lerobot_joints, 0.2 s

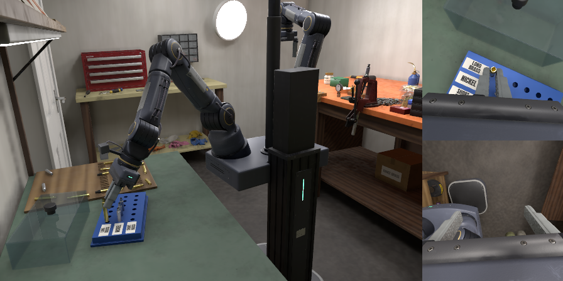R joints 51 -13 38 80 -12 105 -17, 301 -347 408, 0 0 -100, 0 -100 0, 110. L joints 113 22 -15 94 70 37 -86, -167 702 88, 2 56 -83, 100 -3 1, 10. Torso joints 528. Base. Camera -1065 839 547, 84 -45 -31, -48 -87 -4
{"right_j1.pos": 50.6, "right_j2.pos": -12.6, "right_j3.pos": 38.1, "right_j4.pos": 79.8, "right_j5.pos": -12.3, "right_j6.pos": 105.3, "right_j7.pos": -16.7, "right_grip.pos": 100, "left_j1.pos": 113.3, "left_j2.pos": 22.2, "left_j3.pos": -14.9, "left_j4.pos": 94.0, "left_j5.pos": 69.7, "left_j6.pos": 36.6, "left_j7.pos": -85.6, "left_grip.pos": 9, "t1.pos": 528.5, "forward.pos": 0.0, "left.pos": 0.0, "turn_left.pos": 0.0}

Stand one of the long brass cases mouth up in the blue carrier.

{"right_j1.pos": 50.6, "right_j2.pos": -12.6, "right_j3.pos": 38.1, "right_j4.pos": 79.8, "right_j5.pos": -12.3, "right_j6.pos": 105.3, "right_j7.pos": -16.7, "right_grip.pos": 100, "left_j1.pos": 112.8, "left_j2.pos": 22.1, "left_j3.pos": -15.0, "left_j4.pos": 94.4, "left_j5.pos": 69.5, "left_j6.pos": 35.8, "left_j7.pos": -85.5, "left_grip.pos": 0, "t1.pos": 528.5, "forward.pos": 0.0, "left.pos": 0.0, "turn_left.pos": 0.0}
